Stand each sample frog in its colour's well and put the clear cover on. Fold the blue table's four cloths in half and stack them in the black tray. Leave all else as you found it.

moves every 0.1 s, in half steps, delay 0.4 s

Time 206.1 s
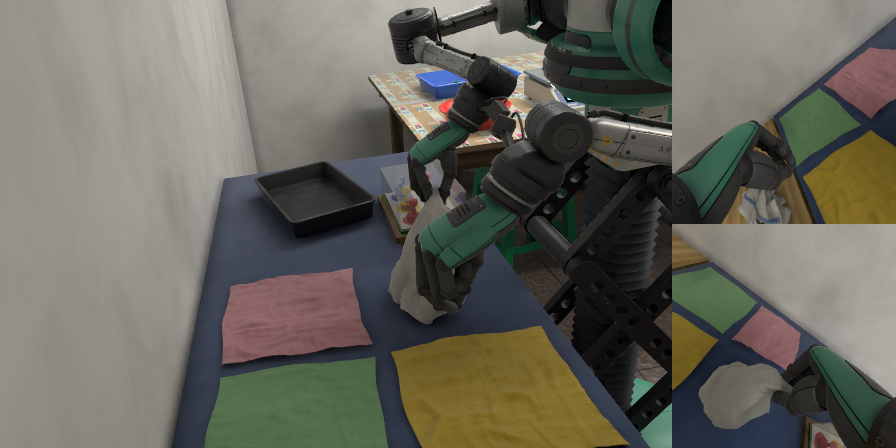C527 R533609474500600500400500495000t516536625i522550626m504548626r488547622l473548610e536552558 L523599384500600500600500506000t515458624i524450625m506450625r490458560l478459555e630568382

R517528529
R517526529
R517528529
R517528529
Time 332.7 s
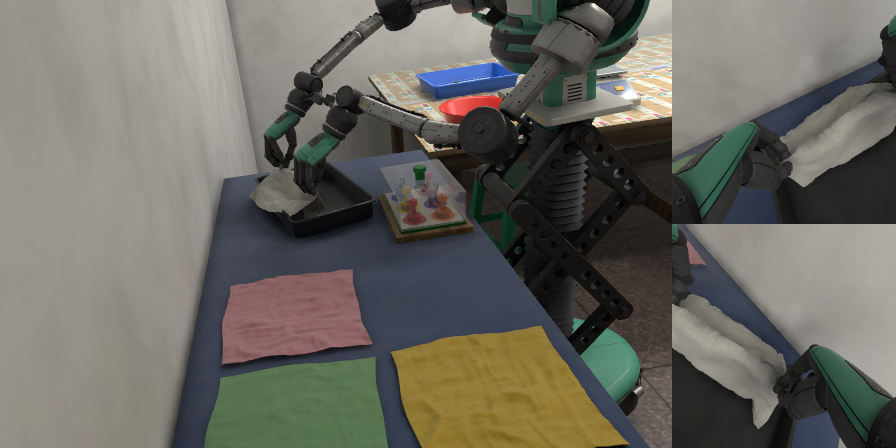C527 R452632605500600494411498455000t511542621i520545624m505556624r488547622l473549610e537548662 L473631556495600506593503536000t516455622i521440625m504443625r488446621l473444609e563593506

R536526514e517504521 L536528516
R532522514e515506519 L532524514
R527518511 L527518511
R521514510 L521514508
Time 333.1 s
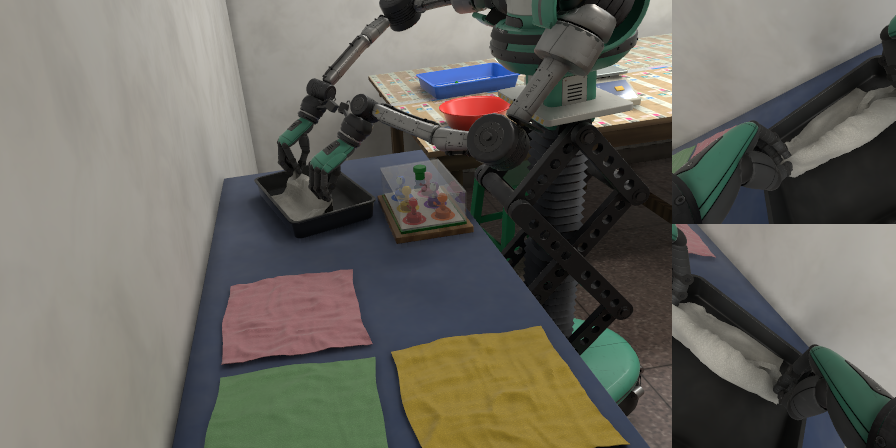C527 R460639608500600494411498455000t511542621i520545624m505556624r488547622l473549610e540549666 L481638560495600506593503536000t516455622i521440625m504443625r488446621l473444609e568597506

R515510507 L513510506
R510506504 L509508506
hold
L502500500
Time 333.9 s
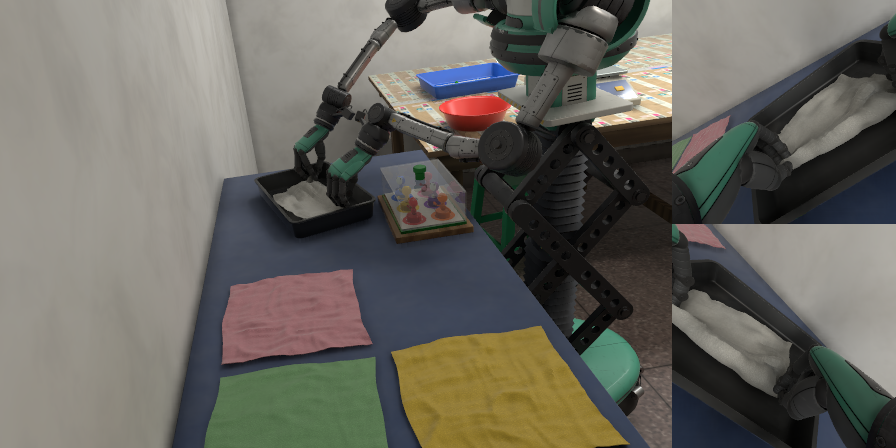C527 R469645612500600494411498455000t511542621i520545624m505556624r488547622l473549610e545551672 L490644564495600506593503535000t516455622i521440625m504443625r488446621l473444609e573601506

R494498497t504490502i501513503m499508501r499508500l497511501
R493496495t504481503i502525503m500514501r499526502l499523501
R493494495t503480502i501524501m500513500r500524500l500520500
R493490495i500517499m500510501l501512499
R493486495i499509498m500505500r501506499l501507499
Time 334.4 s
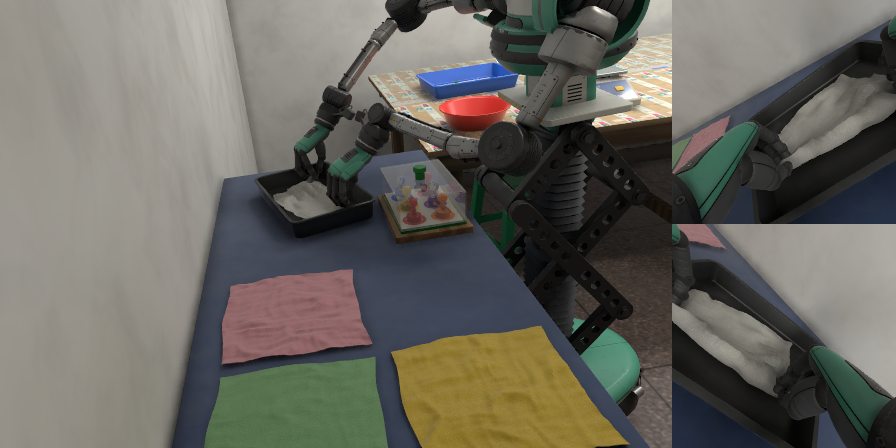C527 R469645612501600494411498455000t511542622i521546624m504557624r488547622l473550609e545551672 L490644564495600506593503535000t516455622i521440625m504443625r488446621l473444609e573601506

R493480491l501505499
R492478486
R493478483i500501500
R495480481
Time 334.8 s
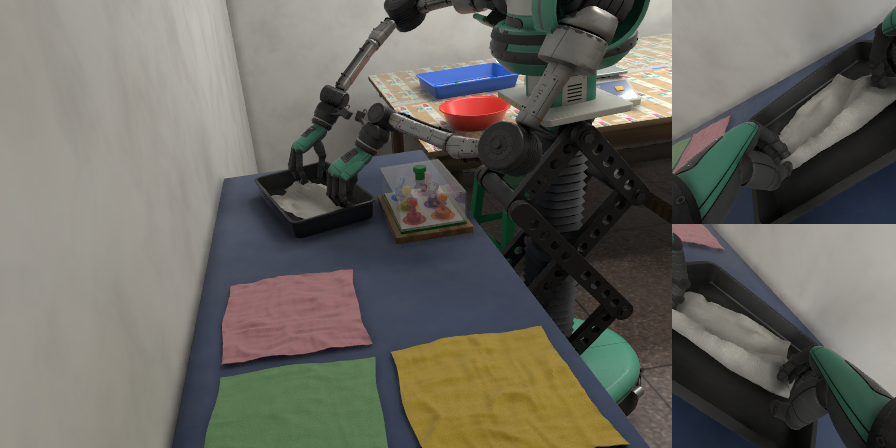C527 R467644611501600494411498455034t515521624i522570626m504572625r487572622l471572610e544551671 L490644563495600506593503535000t516455622i521440625m504443625r488446621l473444609e573601506

R495484481
R497488483
hold
hold
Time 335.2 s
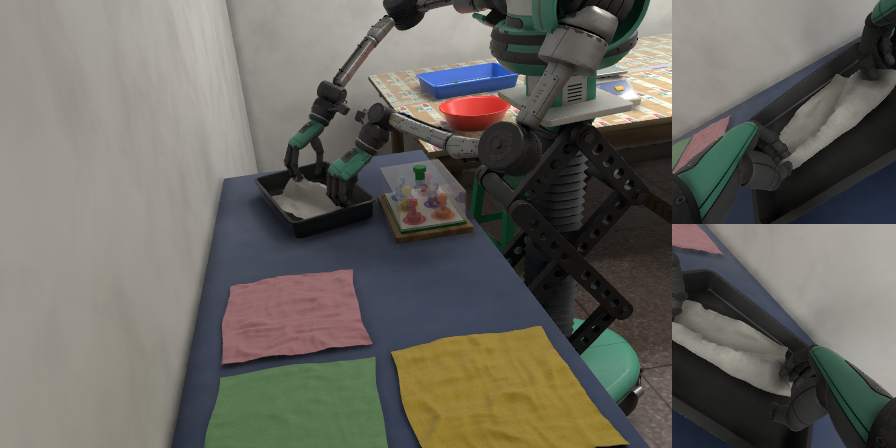C527 R466640609501600494411498455040t515519624i521574625m504574625r488575622l472577609e543549670 L490644563495600506593503535000t516455622i521440625m504443625r488446621l473444609e573601506

hold
R502500500t500503500i500498500m500498500r500496500l500497500
R504502503t500508500i500492500m500492500r500491500l500491500
R507504507t500512500i500489500m500488500r500489500l500488500
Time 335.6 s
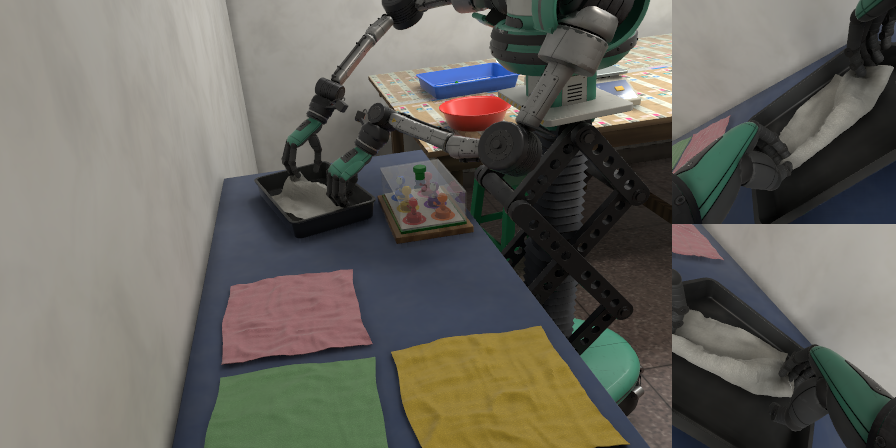C527 R465638606501600494411498455040t515519624i521574625m504574625r488575622l472577609e542549669 L490644563495600506593503535000t516455622i521440625m504443625r488446621l473444609e573601506

R508506510t500501500i500501500m500501500r500496499l500496500
R512506512t501505499i500498500m500499500r500496499l500496500
R514506513t500503500i500496500m500496500r500498500
R514508515t500503500i500496500m500495500
R512508514t500498500i499500500m500499500r500498500l500498500
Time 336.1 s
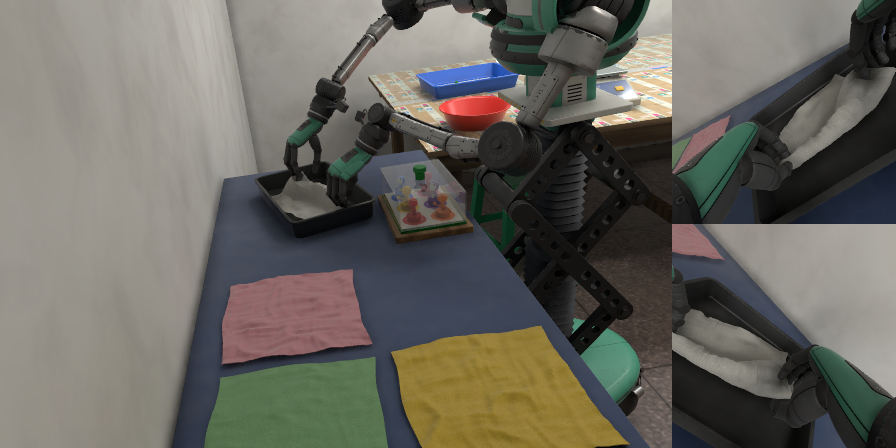C527 R466638606501600494411498455025t515527624i521567625m504567625r488566622l472568609e542549669 L490644563495600506593503535000t516455622i521440625m504443625r488446621l473444609e573601506

R512508514t500504499i500498499m500499499r500496500l500496500
R510506510t500501500i500498500m500498500r500501500l501500500
R509504508i500499500m500499500r500498500l500498500
R505502505t500504499i500498500m500498500r500498500l500498500
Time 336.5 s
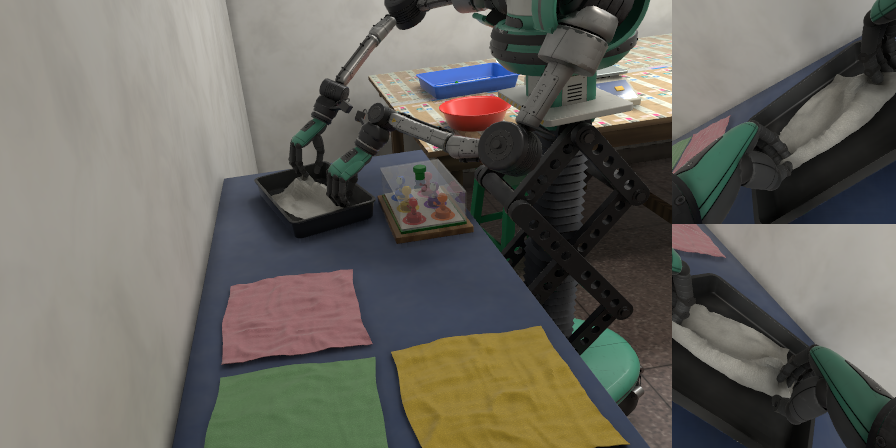C527 R468640609501600494411498455018t515531624i521564625m504564625r488563622l472565609e544549672 L490644563495600506593503535000t516455622i521440625m504443625r488446621l473444609e573601506

Rt500500501i500499500m500499500r500501500l500502500
Rt500501500r500498500l500498500
Rt500498501r500503500l500503500
Rr500502500
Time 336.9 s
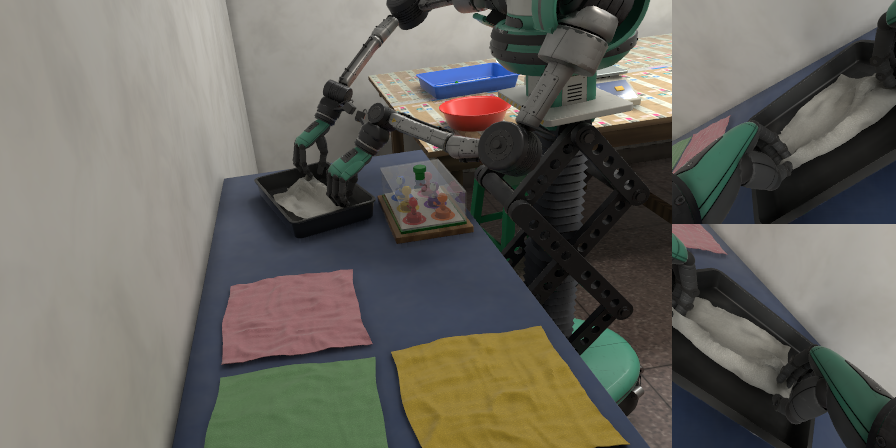C527 R470641611501600494411498455016t515531624i521563625m504563625r488561622l473563609e546550673 L490644563495600506593503535000t516455622i521440625m504443625r488446621l473444609e573601506

hold
hold
R499498504t500495500i500506500m500506500r500506500l500506500
R497496506t500493500i500508500m500508500r500508500l500507500
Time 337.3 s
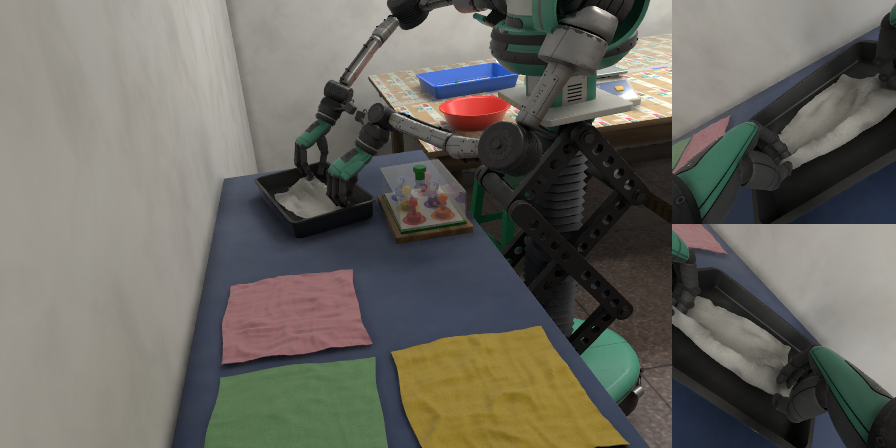C527 R470642611501600494411498455015t515532624i521562625m504562625r488561622l472563609e546550674 L490644563495600506593503535000t516455622i521440625m504443625r488446621l473444609e573601506

R492496511l500506500
R490494512e496488497
R489490514
R489484514
R490480510
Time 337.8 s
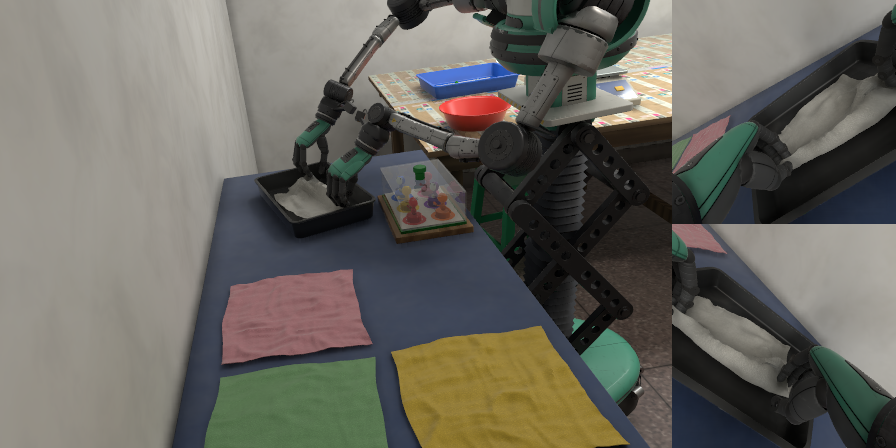C527 R470641612501600494411498455024t515528625i521567625m504567625r487567622l472569609e546550674 L490644563495600506593503535000t516455622i521440625m504443625r488446621l473444609e573601506

R491476505
R494474499
R494474499
R494476499
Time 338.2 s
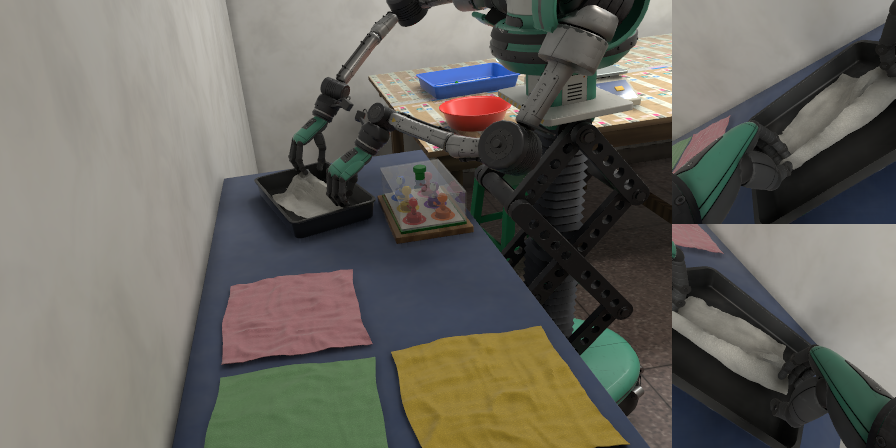C527 R468639614501600494411498455030t515525624i521570625m504570625r487570622l472572609e546547674 L490644563495600506593503535000t516455622i521440625m504443625r488446621l473444609e573600506

R494478499
R494482499
R496486499
hold
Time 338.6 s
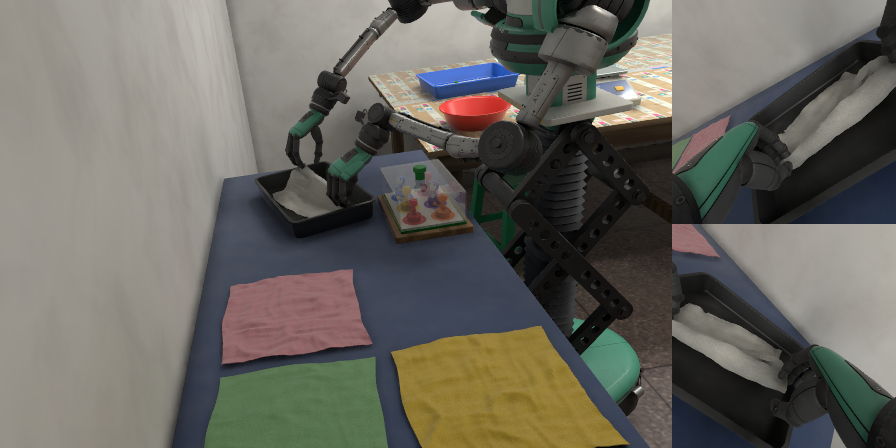C527 R467635615501600494411498455030t515525624i521570625m504570625r487570622l472572609e546545674 L490644563495600506593503535000t516455622i521440625m504444625r488446621l473444609e573601506

hold
hold
hold
hold
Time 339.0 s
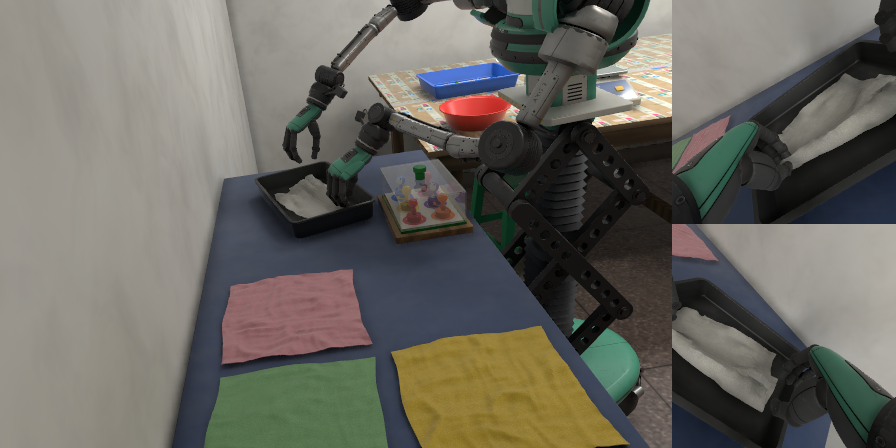C527 R465631615501600494411498455030t515525624i521570625m504570625r487570622l472572609e546544675 L490644563495600506593503535000t516455622i521440625m504444625r488446621l473444609e573601506

Lt500500499i500501500m500499500r500498501l499498500
Lt499511501i500494500m500492500r500490501l500492501
Lt499521502i500489500m500487500r500486500l500488501
Lt499521502i500488501m500487501r500490499l500486500
Lr500491500l500490499
Lr500494500l500494499
hold
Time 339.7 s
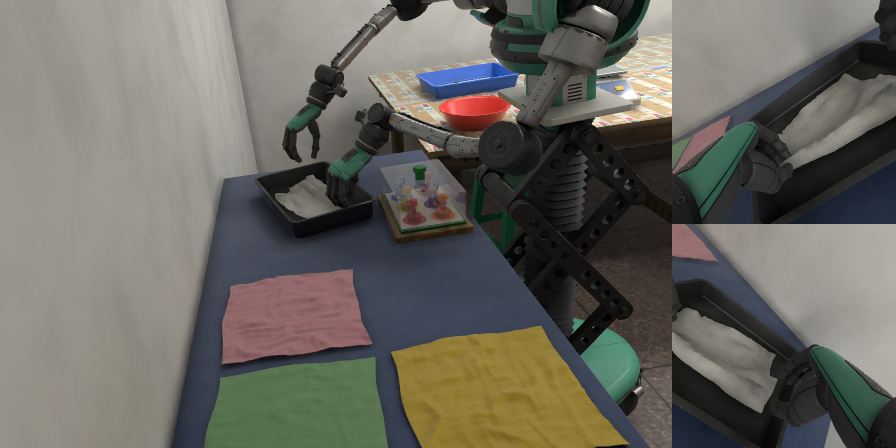C527 R465631615501600494411498455030t515525624i521570625m504570625r487570622l472572609e547544675 L490644563495600506593503535008t515461623i521437625m504439625r488439622l472438610e573601506

hold
hold
hold
hold
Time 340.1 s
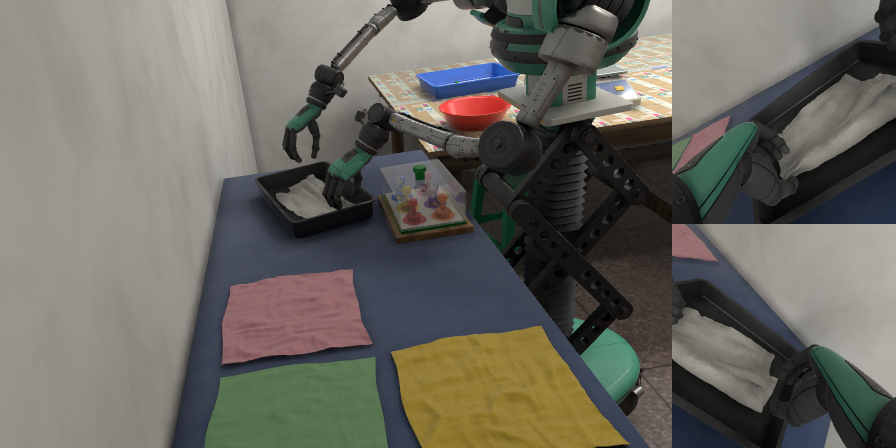C527 R465631615501600494411498455030t515525624i521570625m504570625r487570622l472572609e547544675 L490644563495600506593503535035t515478624i521428626m504428626r488428622l472426609e573601506

L502500498
L503498496
L503494494
L503486494
L503480494
L503470492
L503458492
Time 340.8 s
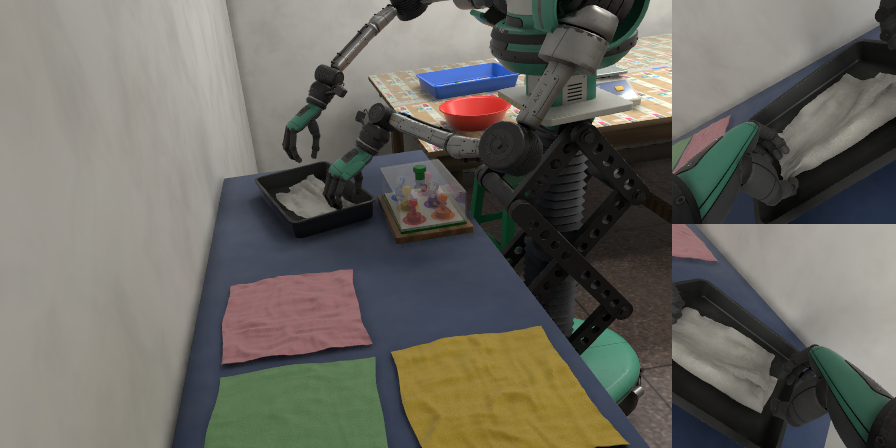C527 R465631615501600494411498455030t515525624i521570625m504570625r487570622l472572609e546544675 L490644563495600506593503535035t515478624i521427626m504428626r488427621l472425609e573601506

L506450491
L506450491
L506456491e490492488
L503466494
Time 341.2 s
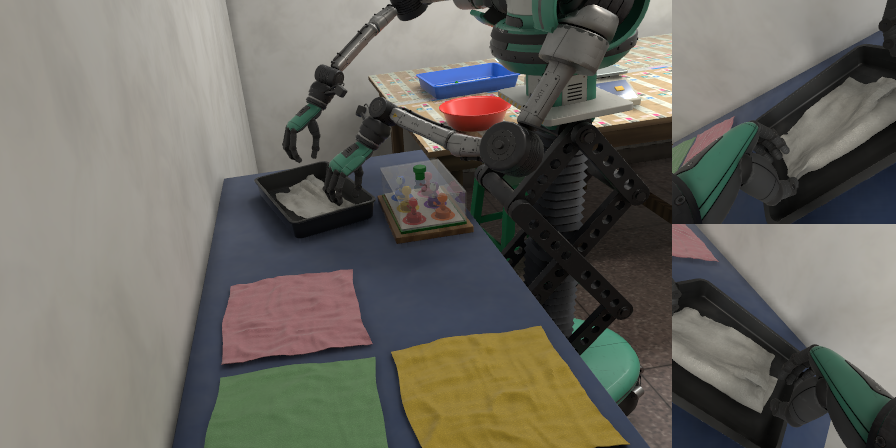C527 R465631615501600494411498455030t515525624i521570625m504570625r487570622l472572609e547544675 L490640562495600506593503535035t515478624i521427626m504428626r488427621l472425609e573600504

L502480498
hold
L500498500
hold
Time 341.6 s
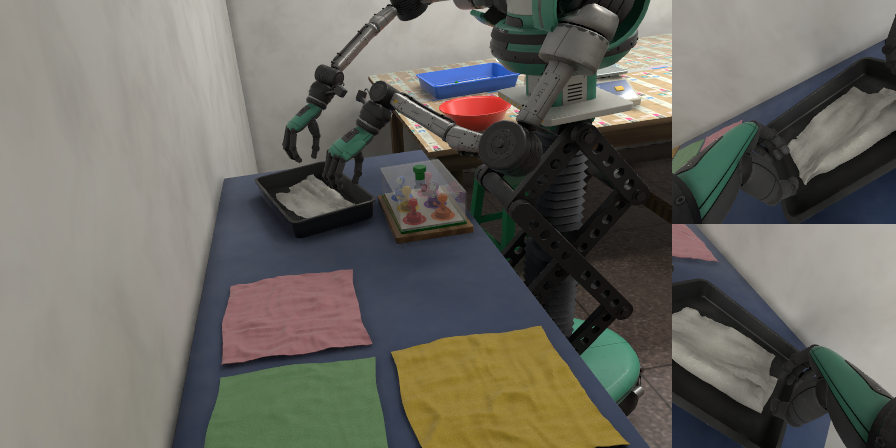C527 R465631615501600494411498455030t515525624i521570625m504570625r487570622l472572609e546544675 L491630560495600506593503536035t515478624i521427626m504428626r488427621l472425609e572599502

hold
R498500498502498500500t500496500i500503500m500503500r500503500l500504500
R494500497502494502500t500490500i500509500m500509500r500509500l500509500
R491500494504492503500m500508500
R489502492504490503500
R486502487505486505500
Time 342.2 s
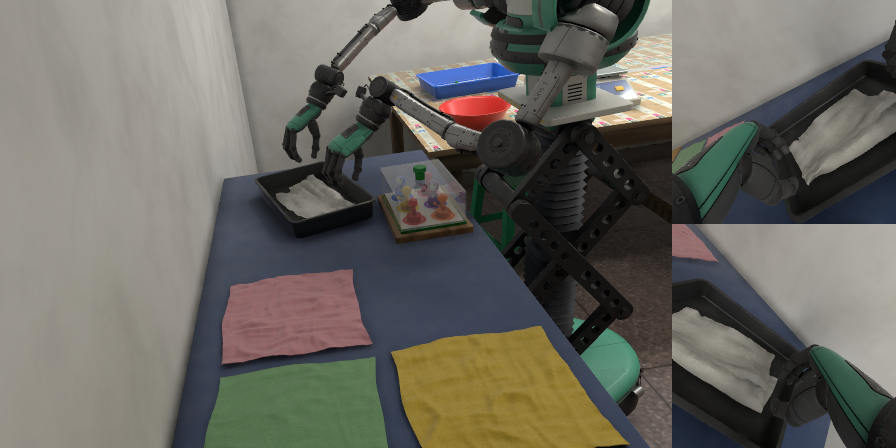C527 R465631615501600494411498455030t515525624i521570625m504570625r487570622l472572609e547544675 L491629560495600506593503536035t515478624i521427626m504428626r488427621l472425609e571599502

R484502487507484505500
R482502487507482505500
R482502487507482505500e483500479
R482504487507482505500
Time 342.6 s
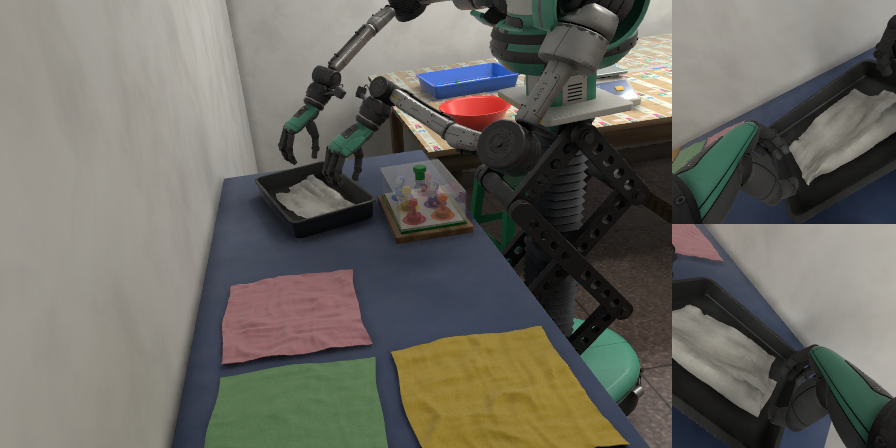C527 R463631614499600496414498449048t515515624i521578625m504578625r487579622l472581609e545544673 L491629560495600506593503536035t515478624i521427626m504428626r488427621l472425609e571599502

R480502486507484507500
R484504489507484505500
R484502489507482505500
R486504489507482505500
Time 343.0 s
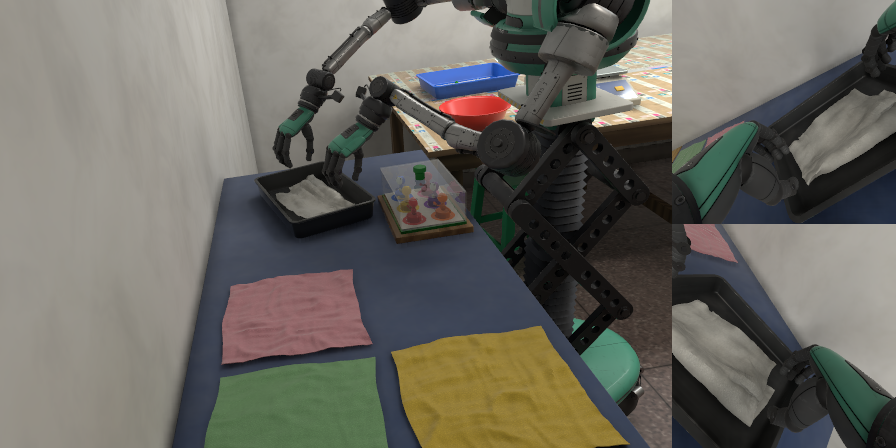C527 R460632611496600501421497439049t515515624i521579625m504578625r487579622l472581609e542545670 L491629560495600506593503536035t515478624i521427626m504428626r488427621l472425609e571599502

R485506491505484505500
R483508491505486505500
R482512489506490503500
R480514488504494503500
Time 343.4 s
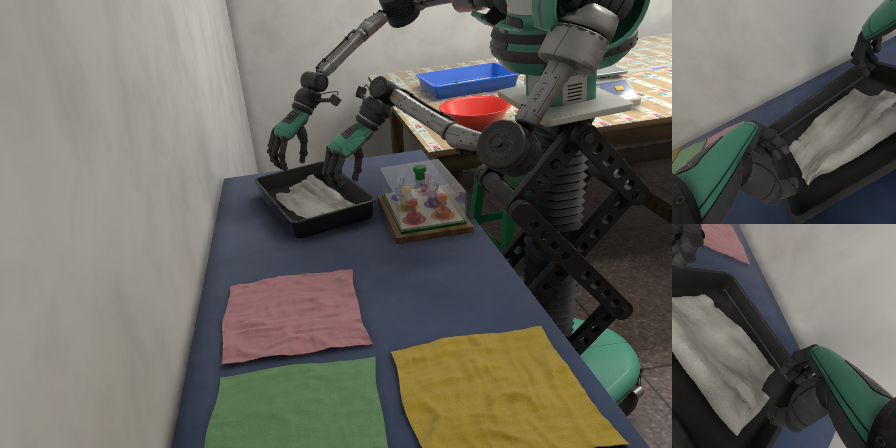C527 R456633609492600505429498430049t515515624i521579625m504578625r487579622l472581609e540547666 L491629560495600506593503536035t515478624i521427626m504428626r488427621l472425609e571599502

R480518488
R483516493
R491512494
R496506497
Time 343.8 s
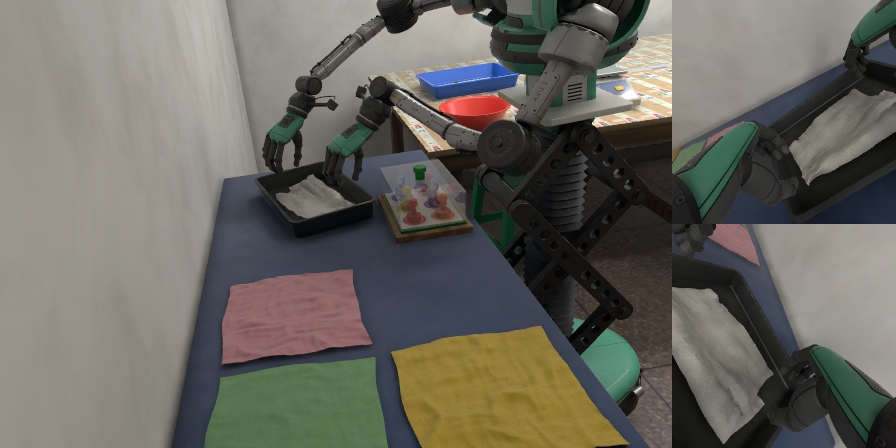C527 R452635607489599508435499424049t515515624i521579625m504578625r487579622l472581609e538550662 L491629560495600506593503536035t515478624i521427626m504428626r488427621l472425609e571599502

hold
hold
hold
R500504502
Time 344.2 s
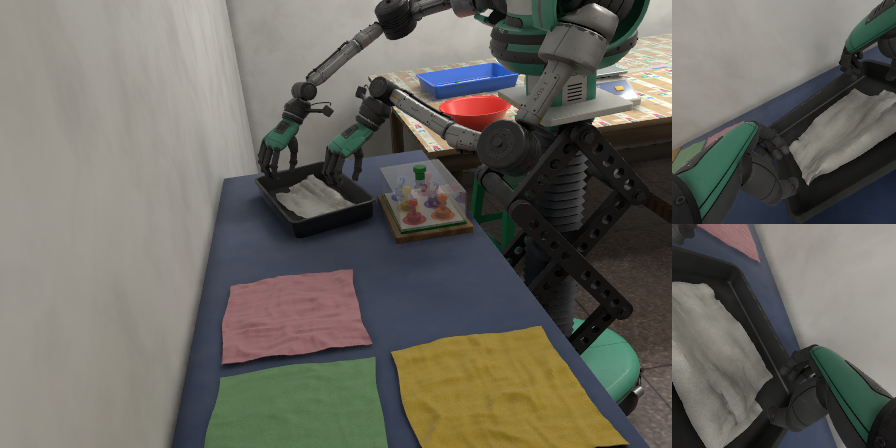C527 R449637605488599508436499423049t515515624i521579625m504578625r487579622l472581609e536554658 L491629560495600506593503536035t515478624i521427626m504428626r488427621l472425609e571599502

R500512502
R500522500498500500500
R498528500498500502500
R498532500498500502500
R498530500498500502500
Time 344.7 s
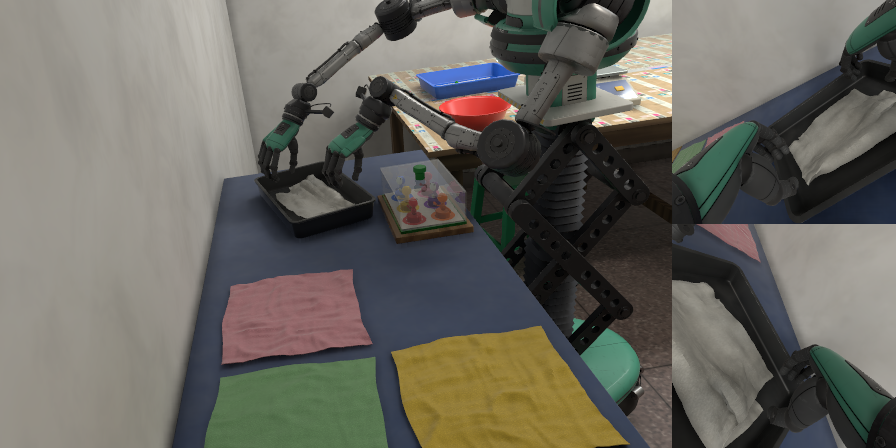C527 R449638606488599508436499423049t515515624i521579625m504578625r487579622l472581609e536554657 L491629560495600506593503536035t515478624i521427626m504428626r488427621l472425609e571599502

R500526500
R500522502
R500516500500500502500
R500510500
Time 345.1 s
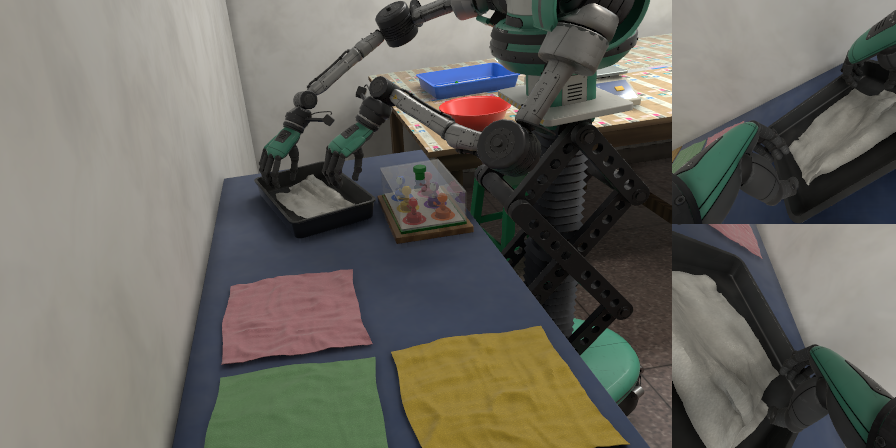C527 R449644605488599507436497423049t515515624i521579625m504578625r487579622l472581609e536558656 L491629560495600506593503536035t515478624i521427626m504428626r488427621l472425609e571599502

R500504502
hold
R500500500
hold
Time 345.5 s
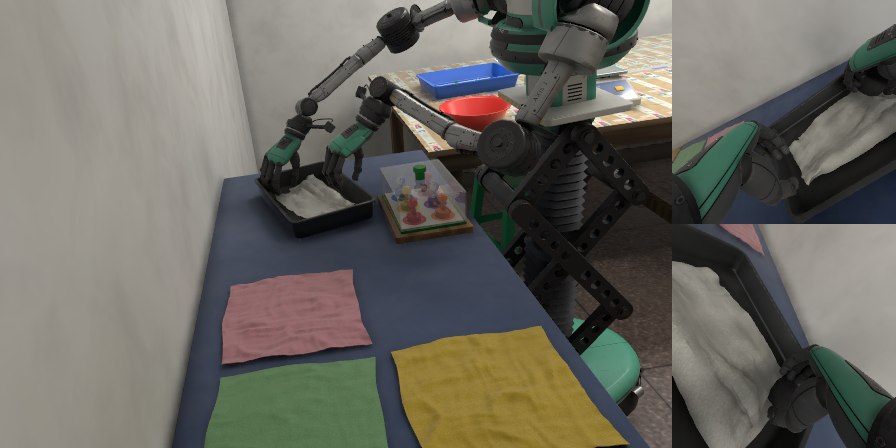C527 R449648605487599506436496423049t515515624i521579625m504578625r487579622l472581609e536562654 L491629560495600506593503536035t515478624i521427626m504428626r488427621l472425609e571599502

hold
R500500500
R500502500
R502504500
R502504500
R500504500
R500504500
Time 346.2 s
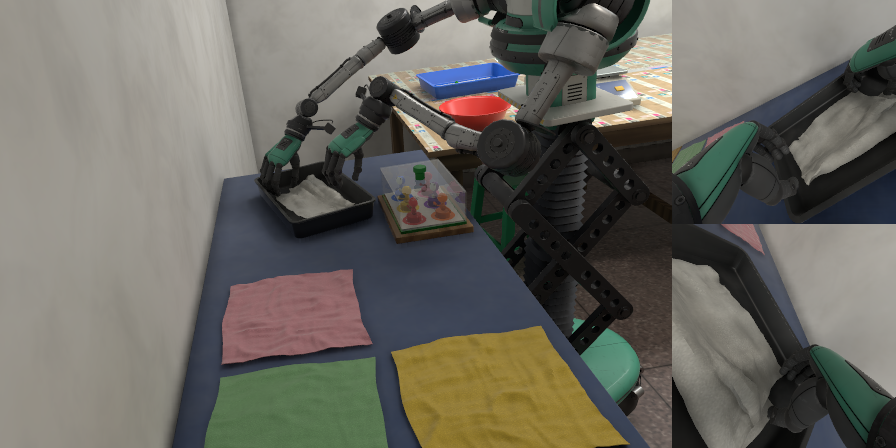C527 R449649606487599506436496423049t515515624i521579625m504578625r487579622l472581609e537562654 L491629560495600506593503536035t515478624i521427626m504428626r488427621l472425609e571599502

R500506500
R502508500t500501500
R500500500
Rt501501500
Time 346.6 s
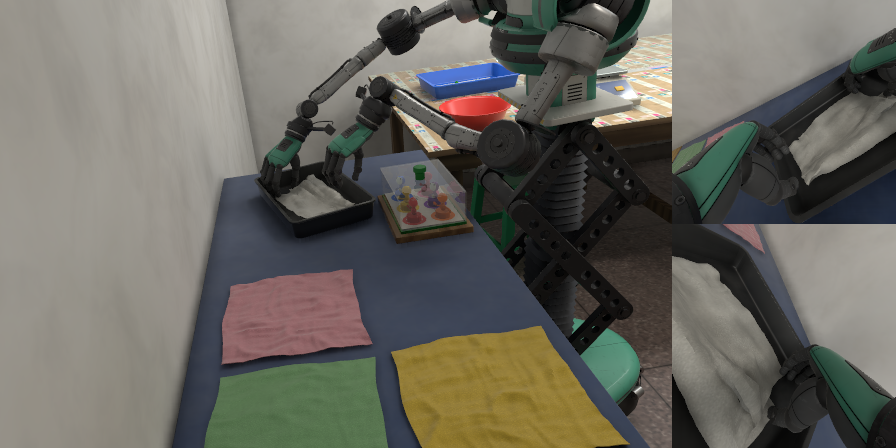C527 R449649606487599506436496423049t515515624i521579625m504578625r487579622l472581609e537563653 L491629560495600506593503536035t515478624i521427626m504428626r488427621l472425609e571599502

hold
hold
R502500500
hold
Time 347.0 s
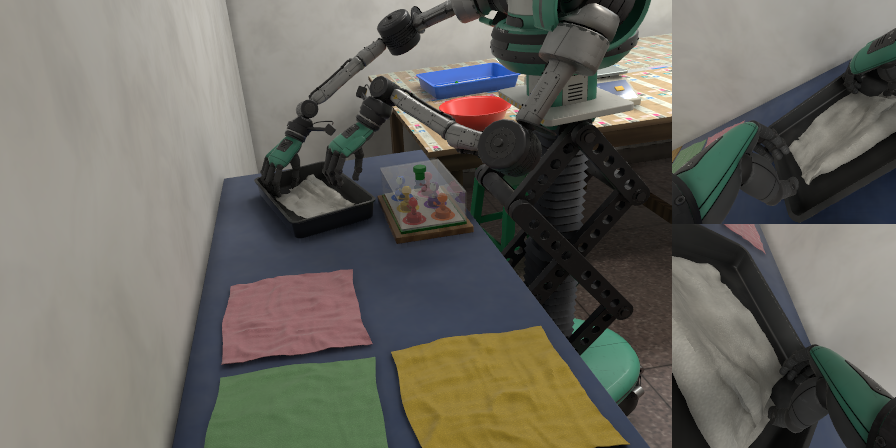C527 R449649606487599506436496423048t514515624i521579625m504578625r487579622l472581609e537563653 L492629560495600506593503536035t515478624i521427626m504428626r488427621l472425609e571599502

hold
R500502500
R500502500502502498500
R500504500
R500504500500500498500
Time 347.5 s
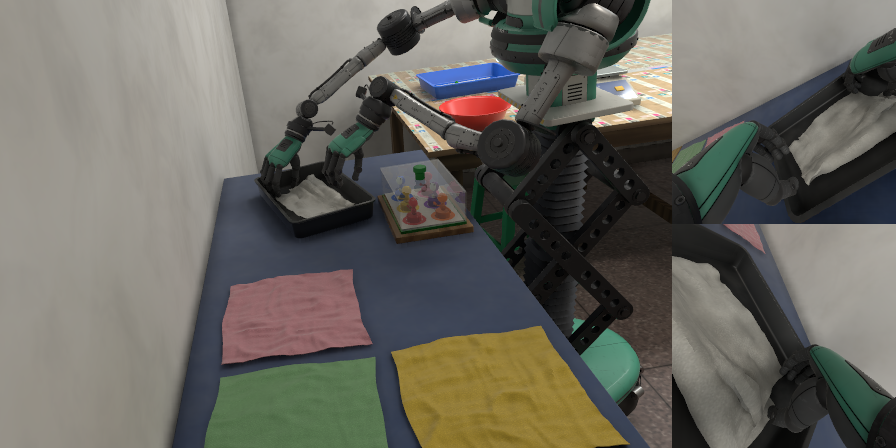C527 R449649606487599506436496423048t515515624i521579625m504578625r487579622l472581609e537563653 L491629560495600506593503536035t515478624i521427626m504428626r488427621l472425609e571599502

hold
Rt501500500
R500504500
hold
hold
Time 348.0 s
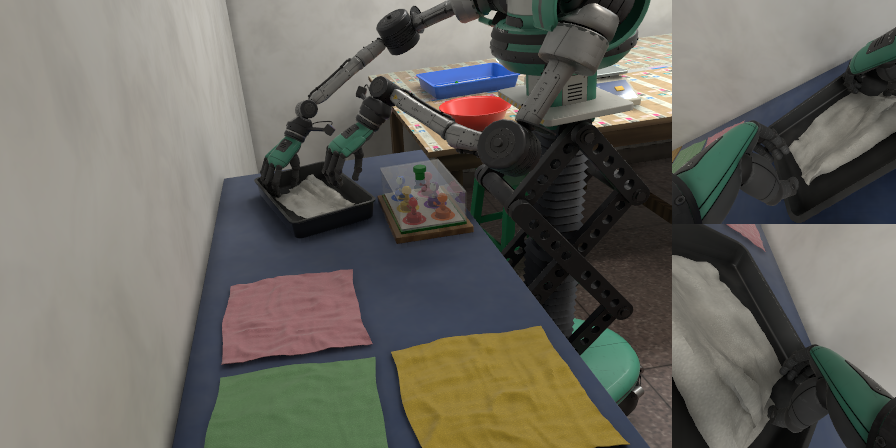C527 R449650606488599507435498424048t515515624i521579625m504578625r487579622l472581609e536563652 L492629560495600506593503536035t515478624i521427626m504428626r488427621l472425609e571599502

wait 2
R500504500502500500500
R500504498505500497500
Rt500499501
R500504500503502496500
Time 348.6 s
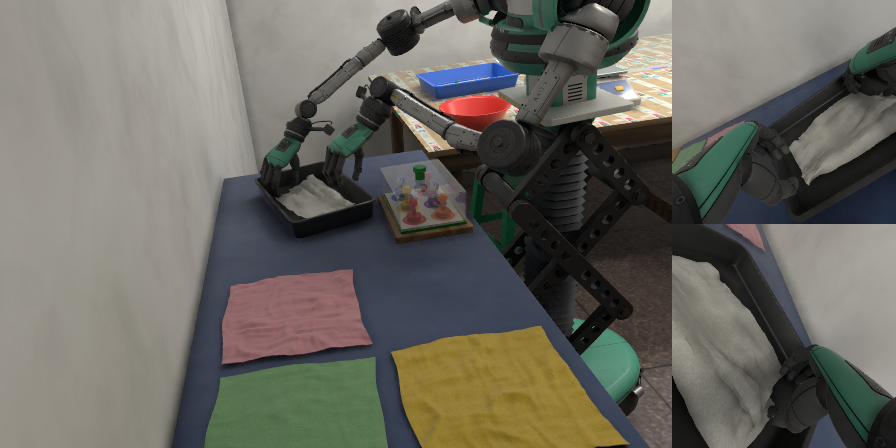C527 R449650606488599507436498424048t515515624i521579625m504578625r487579622l472581609e536563652 L492629560495600506593503536035t515478624i521427626m504428626r488427621l472425609e571599502

hold
hold
hold
Rt500500499i501500501
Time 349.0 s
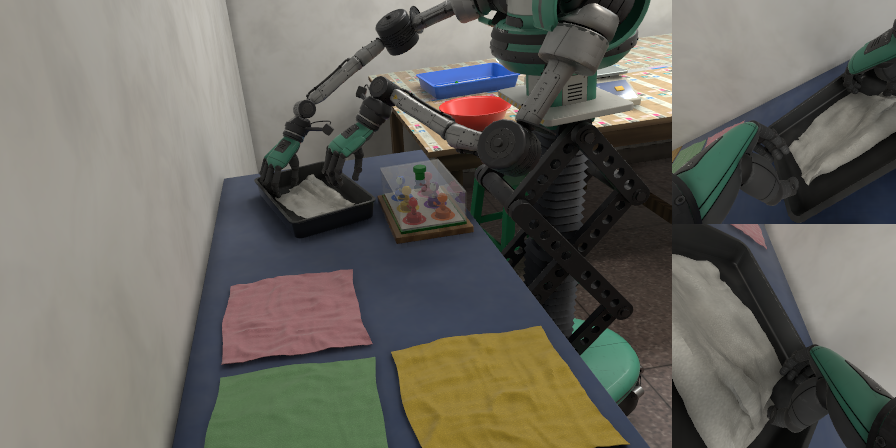C527 R448650605489599509435500424048t515515625i521578625m504578625r487579622l472581609e536563651 L491629560495600506593503536035t515478624i521427626m504428626r488427621l472425609e571599502

R502506500
hold
R502506500i500501500
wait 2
R502506502500498500500t500506500i500494500m500494500r500494500l500494500
Rt500511500i500489500m500489500r500489500l500489500
Rt500511500i500488500m500488500r500488500l500488500
R502506502500500500500t500510500i500487500m500488500r500487500l500488500
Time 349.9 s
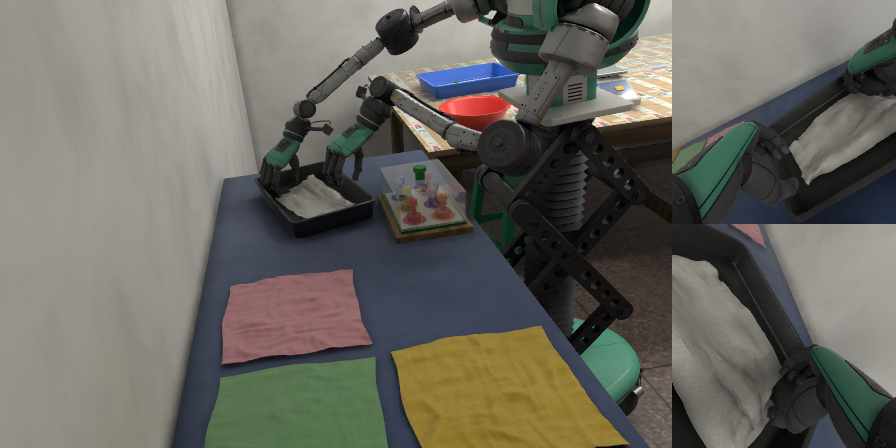C527 R448650605490599509435500424048t515515624i521578625m504578625r487579622l472581609e535563651 L492629560495600506593503536035t515478624i521427626m504428626r488427621l472425609e571599502

Rt500510500i500488500m500495500r500494500l500495500
Rt500509500i500493500m500494500r500494500l501494500
Rt500503500i500494499
Rt500499500m500499500r500496500l500496500
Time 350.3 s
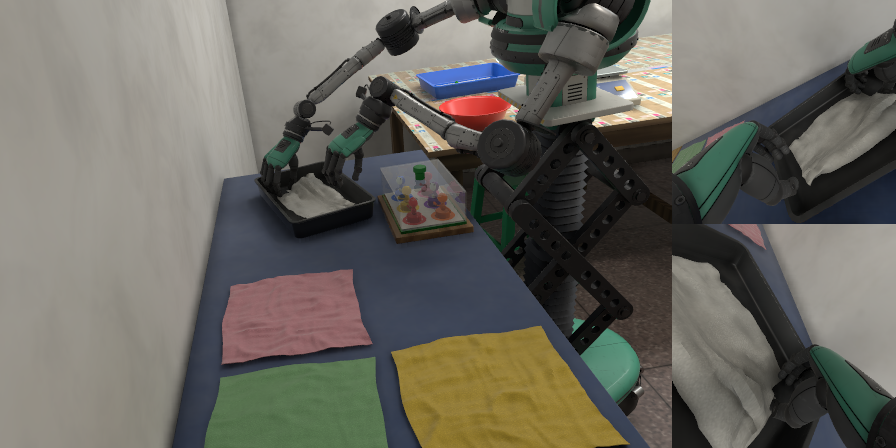C527 R448649605489599508435499424028t515525624i521569626m504567625r487567622l472569609e536563651 L492629560495600506593503536035t515478624i521427626m504428626r488427621l472425609e571599502

R504508503t501511496i500490497m500497498r500493500l500494500
Rt502521492i500486495m500495497
Rt502523491i500487495m500494497
Rt501513495i500493498
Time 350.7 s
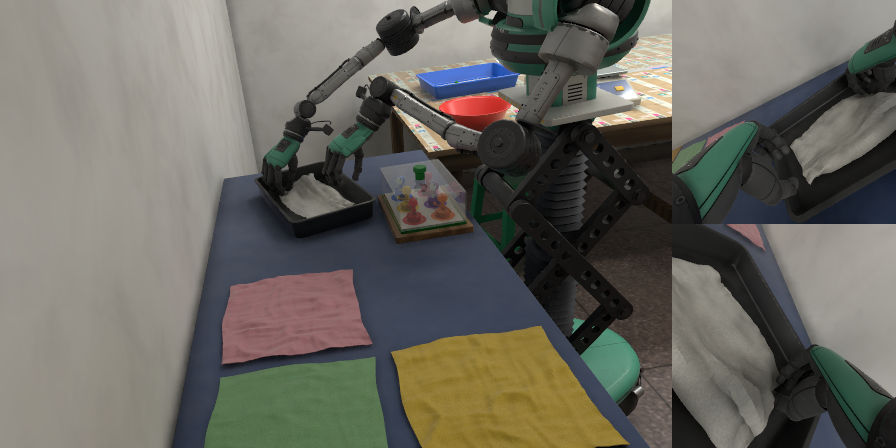C527 R448649605489599508435499424012t515533624i521561626m504560626r487560622l473561609e536563651 L492629560495600506593503536035t515478624i521427626m504428626r488427621l472425609e571599502

R502504502t502509497i499493498m500499500l500499500
R502506502t500489504i500506502m500504503r500506500l500505500
R500500500500500500500t500490504i500507502
Ri500508502
